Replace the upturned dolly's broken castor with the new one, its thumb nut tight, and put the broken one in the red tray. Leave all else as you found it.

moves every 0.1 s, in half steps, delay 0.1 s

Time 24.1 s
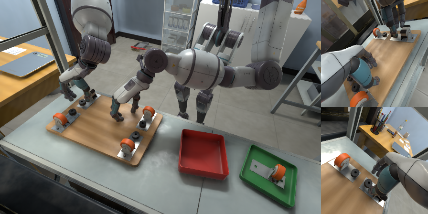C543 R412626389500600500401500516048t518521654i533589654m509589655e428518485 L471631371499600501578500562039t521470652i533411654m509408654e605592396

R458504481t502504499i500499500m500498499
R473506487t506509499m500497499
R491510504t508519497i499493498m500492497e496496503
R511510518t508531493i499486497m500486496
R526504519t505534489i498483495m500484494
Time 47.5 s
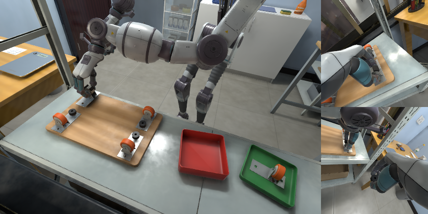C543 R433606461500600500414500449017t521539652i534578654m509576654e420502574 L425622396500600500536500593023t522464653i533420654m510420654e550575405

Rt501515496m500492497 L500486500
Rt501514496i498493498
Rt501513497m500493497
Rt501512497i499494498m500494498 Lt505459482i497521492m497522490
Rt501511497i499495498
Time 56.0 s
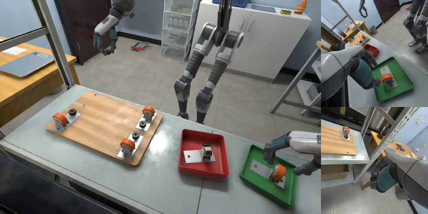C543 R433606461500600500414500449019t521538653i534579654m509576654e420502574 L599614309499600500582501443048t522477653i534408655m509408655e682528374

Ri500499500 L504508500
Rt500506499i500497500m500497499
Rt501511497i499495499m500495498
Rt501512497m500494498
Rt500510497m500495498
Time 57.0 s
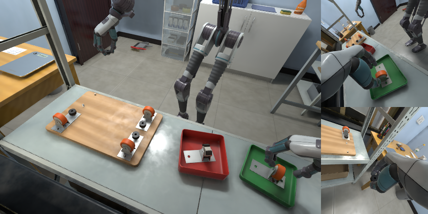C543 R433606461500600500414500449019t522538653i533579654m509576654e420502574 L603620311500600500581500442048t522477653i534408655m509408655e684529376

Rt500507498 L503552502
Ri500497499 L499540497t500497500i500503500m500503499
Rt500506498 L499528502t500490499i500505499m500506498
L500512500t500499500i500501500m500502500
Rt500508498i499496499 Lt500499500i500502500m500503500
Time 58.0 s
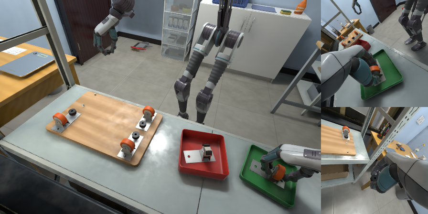C543 R433606461500600500414500449018t522539652i534578654m509576654e420502574 L604630312500600500581500442027t522466653i534419655m509420655e681533375

Lt502477493i498511496m499510495
Rt501515496 Lt504461484i497519493m499518491
Rt501513496i499493498m500493497 L500494500t505457481i497522492m499521490
Rt501512497i499494498m500494497 L500486500t505456481i497524492m498522490
Rt501511498i499495499m500494498 L500476500
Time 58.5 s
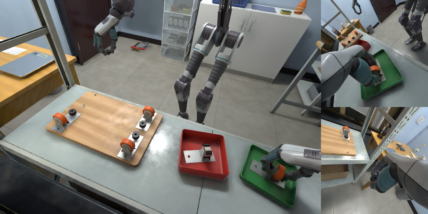C543 R433606461500600500414500449018t522539653i534578654m509576654e420502574 L604630312500600500581500442023t522464653i533420655m509420654e682533375

Rt500510498m500495498 L500472500i497524491m498523490
L502470501t505457481
Rt500507498i499497499m500496498 L500478500t505459482i498523492m500521491
Rt500505499i499498499m500497499
Rt500503499m500498499 Lt505461483i498521492m500520491
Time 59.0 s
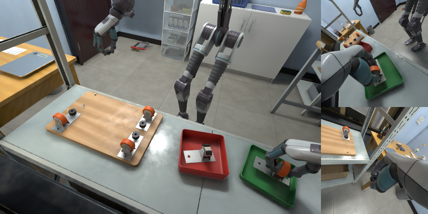C543 R433606461500600500414500449019t522538653i533579654m509576654e420502574 L604624312500600500581500442023t521464653i534420655m509420655e683530376

Rt500503499i500499499 Lt504462485i497520493m498520491
Ri500499500 Lt504464486i497519493m498519492
Rt500507499i500497500m500497499 L500490500t504465487i497518494m498518492
Rt501511497i499495499m500495498 L500474500t504466487
Rt501509498 L494452503500498500500
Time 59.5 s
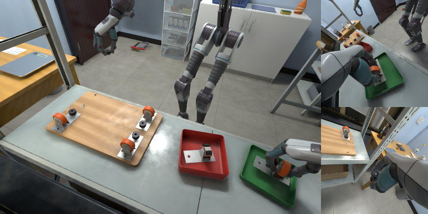C543 R433606461500600500414500449019t522538653i534579655m509576654e420502574 L604622312500600500581500442023t521464653i533420655m509420655e684529376

Rt500507498i499497499m500496499 L481430510500492500500
Rt500505499i499498499m500497499 L459426520500486500500
L437440531500480500500
Rt500504499 L417462541500474500500e507480499
L406480546502472501500e499490497
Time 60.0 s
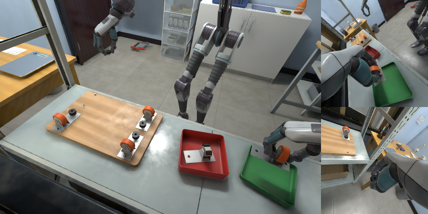C543 R433606461500600500414500449019t522538653i533579654m509576654e420502574 L591607318501600499589499454023t521464653i533420655m509420655e688522377

Rt500506499 L399492549502470501500
Rt500507498 L396498550501470503500
Ri500497499 L398500551501470503500
L396498550499470502500
Rm499496498 L396498550499470502500
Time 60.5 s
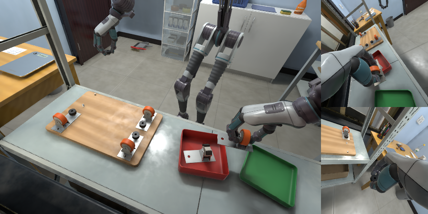C543 R433606461500600500414500449019t522538653i534579654m509576654e420502574 L565606330501600500598499480023t521464653i533420655m509420655e684526375

Rt501509498i499496499m499495498 L394498551499470502500
Rt501510497i499495499m500494498 L396500552499470502500e460530482
Rt501512497i499494499m500494498 L395498549498470503500
L396498550498470503500
L396498550499470502500
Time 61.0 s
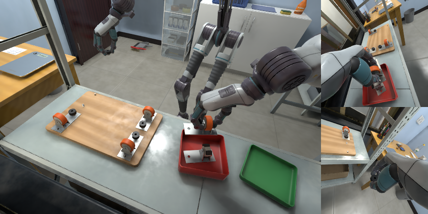C543 R433606461500600500414500449018t522539653i534579654m509576654e420502574 L538606343501600500600499507023t521464653i533420655m509420655e672535370

Rt500510498i499495499 L396500550499470502500
Rt500509498i499496499m500495498 L395500549499470502500
Rt500507498i499497499m500496499 L395500549499470502500
Rt500506498i499498499m500497499 L394498551499470502500e403564494
Rt500504499m500498499 L394498551498470499500e394562498
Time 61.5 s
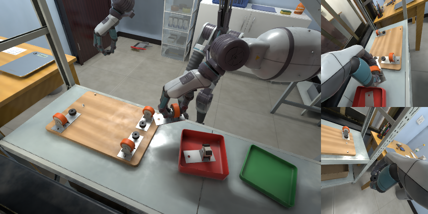C543 R433606461500600500414500449019t522538653i534579654m509576654e420502574 L511606356500600501594500533023t521464653i533420655m509420655e651551368

Rt500503499 L395498549498470499500e388562504
Rt500507498i499497499m500496498 L395500549497470501500e384560511
Rt501511497i499495499m500495498 L396502550497470501500e379556515
Rt501514496i499494498m500493497 L394498551497470501500e374552521
Rt501517495i499492498m500492497 L394498551498470499500e370546528
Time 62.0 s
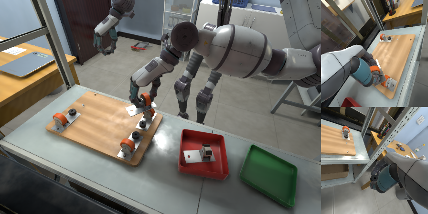C543 R433606461500600500414500449018t522539653i533579654m509576654e420502574 L485606368500600501582500557023t521464653i533420655m509420655e621566370

L396500552498470499500e368538531
L396500552498470499500e368530536
Rt501515496 L395500549498470499500e368526543
L394498551497470501500e367518549
Rt501513496i499493498m499493497 L396500552497470501500e369510553
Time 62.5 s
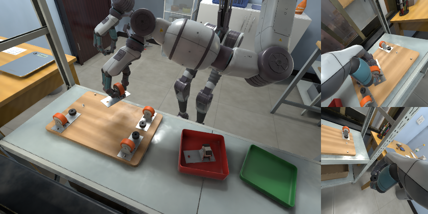C543 R433606461500600500414500449018t522539653i534578654m509576654e420502574 L458606381500600501564499577023t521464653i533420655m509420655e587573380

Rt501512497i499494499m499494498 L396500552498470499500e371502558
Rt501511497 L396504550498470499500e373498564
Rt500510497i499495498m500495498 L399514549498470499500e380496571
Rt500509498i499496498 L411532544497474501500e399496570
Rt500507499i499497499m500496499 L428548535497478501500e423498564
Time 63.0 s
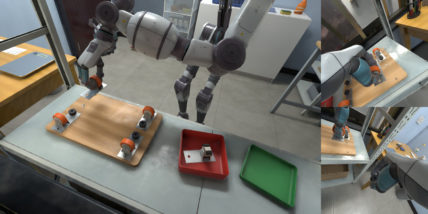C543 R433606461500600500414500449018t522539653i534579654m509576654e420502574 L432609393500600501542499591023t521464653i533420655m509420655e556573397

Rt500509498i499496499m500496498 L455556523497484501500
Rt501511497i499495499m500495498 L477550512
Rt500509497i499495499m500495498 L493534505
Rt500508498i499496499m500496499 L499514502500498500500
Rt500507498
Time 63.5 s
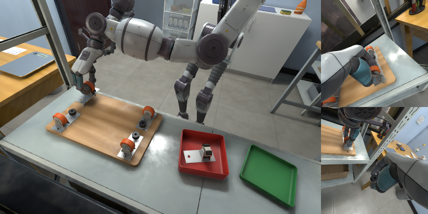C543 R433606461500600500414500449018t522538653i533579654m509576654e420502574 L426620396500600501534499594023t521464653i533420655m509420655e549574405

Rt500508498
hold
L500500500
L500500500
L500504500498502499500
Rt500507498 L500510500
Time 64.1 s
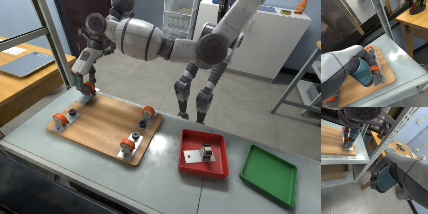C543 R433606461500600500414500449019t522538653i533579654m509576654e420502574 L426620396500600500535500594023t521464653i533420655m509420655e549574405

L500516500499502502500
L498518499
Rt500508498 L501516498500502500500
Rt500509498m500495498 L500512500
Rt501510498i499495499 L500510500
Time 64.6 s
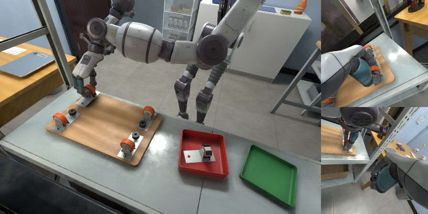C543 R433606461500600500414500449019t522538653i533579654m509576654e420502574 L425624396500600500536500593023t521464653i533420655m509420655e550575406

L500508500
L500506500
Rt500507498i499497499m500496498 L500506500
Rt500505499m500497499
Rt500504499i500498499m500498499
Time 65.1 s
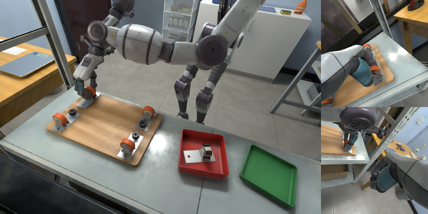C543 R433606461500600500414500449019t522538653i533579654m509576654e420502574 L425626396500600500536500593023t521464653i533420655m509420655e550576406

Rt500504499
hold
Rt500506498i499497499m500497499
Rt500508498m500496499 L502502501
Rt500509497i499496499m500496498 L502506501
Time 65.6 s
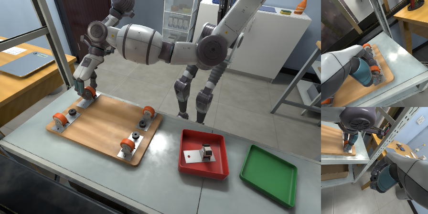C543 R433606461500600500414500449019t522538653i533579654m509576654e420502574 L425626396500600500536500593023t521464653i533420655m509420655e550576406

Rt501513497i499494499m500494498 L500508500
Rt501513496m500494497 L498506499t503466487i498519493
Rt501515496i499492498m500493497 L500504500
Rt500513496i499493498
Rt500511497i499494498m500494498
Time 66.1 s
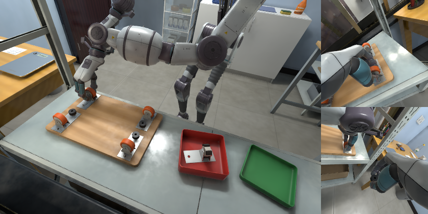C543 R433606461500600500414500449018t522539653i534579654m509576654e420502574 L425628396500600500536500593023t521464653i534421655m509421654e550577407

Rt500510497m500495498 Lt503464486m499519491
Rt500509498i499495499
L500504500
Rt501510498 L500506500
hold
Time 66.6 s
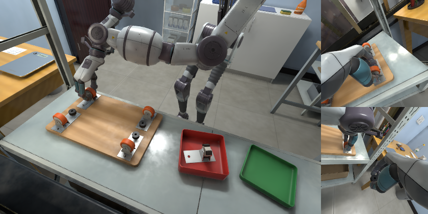C543 R433606461500600500414500449018t522538653i534578655m509576654e420502574 L425628396500600500536500593023t521464653i534421654m509421654e550577407

Rt500508498i499497499m500496499
Rt500505499i499498499m500497499 Lt503463485i497520493
Rt500504499m500498499
Rt500502499i500499499m500499499 L500508500t502471490i498515495m499515494
Lt501490498i499505499m500505499e500498496
Rt500505498i500498499m500497499 Lt501500500i500499500m500499500
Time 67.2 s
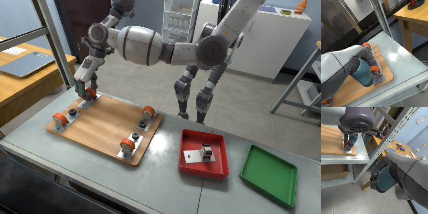C543 R433606461500600500414500449020t522537653i534579654m509576654e420502574 L425628396500600500536500593024t521465653i534421654m509421654e550576406

Rt501510497i499495499m500495498 Lt500501500
Rt501518495i498491498m499491497 Li500499500m500499500
Rt502526491i498487496m499487494 Lt500500499
Rm499487495 L500500500t500502500i500497500m500497500
Rt502523492i498488496m500489495 L500492500t500506500i500493500m500493500
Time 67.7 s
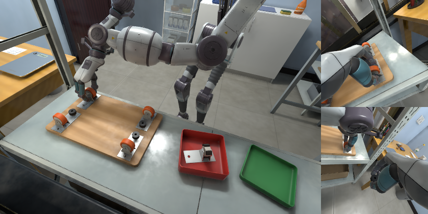C543 R433606461500600500414500449017t522540652i534578654m509575654e420502574 L425629396500600500536500593028t521467653i533418655m509418655e550576406

Rt502521494i498489497m500490496 L500480500t500510500i500489499m500489499
Rt502519494i498490497 L500460500i500492500m500492500
Rt501517495i499492498m500492497 L503440499t500504500
Rt501513496i499493498m500494497 L516424493500504500500e510482469
Rt500511497i499495499m500495498 L532422484500512500500e528482454
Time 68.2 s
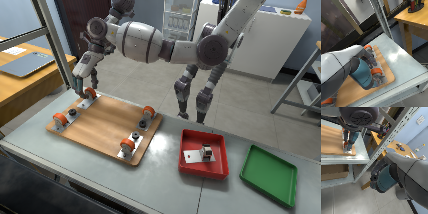C543 R433606461500600500414500449017t522539652i534578654m509576654e420502574 L426619396500600500536500593049t521477653i534408655m509408654e551574403

Rt500509498m500495498 L556436469501520498500e557490438
Rt500508498 L575456460501526498500e584498432
Ri499495498m500496498 L592478451501528498500e605504431
R500498496t500507498i499497499m500496499 L598490447501530498500e618502433
R499500486500504500500 L601502447501532498500e624500439
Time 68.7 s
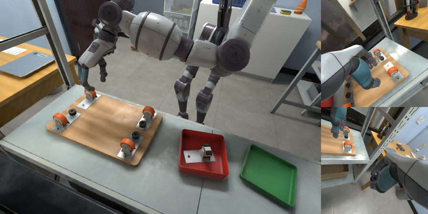C543 R433606461500600500414500449018t522538653i534578654m509576654e420502574 L443606386500600499554501584048t521476653i534408655m509408655e573573386

R497500469500508500500t501509498i499496499 L599506446503532499500e627494445
R494502442502516501500t501511497i499494498m500494497 L594520447503530499500e624492455
R490502419502520501500 L586536452503528499500e615492466
R488502402500524500500m499495498 L566564464503522499500e591502485
R487500396500526500500t501512497m499495498 L544582474503516499500e566512500
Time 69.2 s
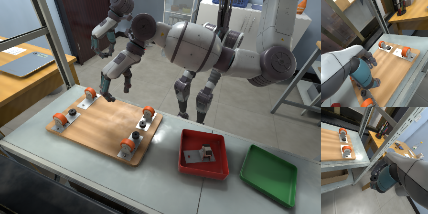C543 R431606448500600500409500459018t522538653i534578654m509576654e415503553 L467611374500600499575501567048t521476653i534408655m509408655e602572376

R489500397500526500500t501514496i499494498m500494497 L522590489e537520512
R489500397502524501500i498493498 L507582495
R489502397501524503500t501514496m500493498 L500564500
R489500397499526502500t501516496e513512383 L500546500499500502500
R489500397499526502500t501517495i499492498m499492497e518510386 L500528500
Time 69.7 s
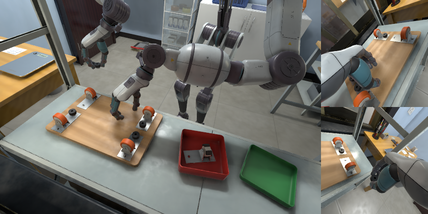C543 R428607421500600501402500482018t522539653i533579654m509576654e416506521 L471631372501600500578499563048t521476653i533408655m509408654e607577379

R489500397499526502500t501516496e523512389 L503524499
R489508397500524500500t501513496i499493498m500493497e528520392
R484510397500524500500t501511497i499494499m500495498e533520397 Lt501499501
R486518403500524500500t500509498i499495499e537524401
R489524414501522503500t500508498m500496499e539528410
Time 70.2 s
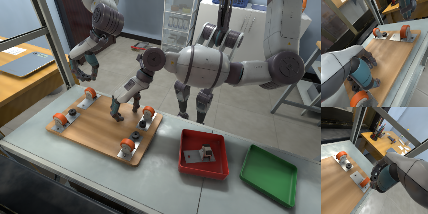C543 R424607395501600500400501505018t522539653i534579654m509576654e423511493 L471631371500600500578500563049t521477653i533408655m509408654e607576379

R491524435499518502500t500507498i499496499m500497499e534526432
R493520459499512502500t500505499i499497499m500498499 Lt501498501
R495512481t500504499i499498499
Rt500503499m500498499
Rt500504499 L502526501
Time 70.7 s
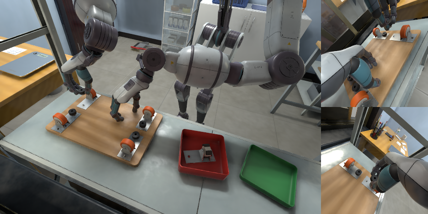C543 R423612383500600500401500516019t522538653i533579654m509576654e429515483 L471631371500600501578499563048t521476654i534408655m509408654e606576379

R497502498t500507498i500497499m500497499
Rt501511497i499495499m500495498 Lt501499500
Rt501514497i499494499m500494498
R496502495t501514496i499493498m500493497
R496504495 Lt502498500i501500500
